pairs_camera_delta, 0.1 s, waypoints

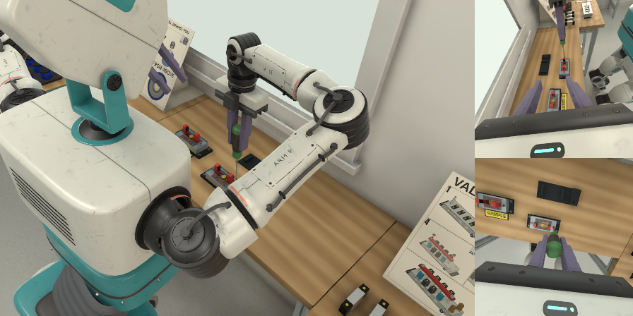R 2 -42 1027, -5 75 66, 73 48 -49, 29. L -179 -212 1136, 62 77 14, -58 57 -58, 60. Base. Camera 844, 6 -75 -66

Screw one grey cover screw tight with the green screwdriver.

R: position x=+0 y=+0 z=+0 rotation rx=+2.9 ry=-41.3 rz=-36.2 grip=-29 | L: position x=+0 y=+1 z=+0 | base forward=+0 left=+0 turn_left=+0.0
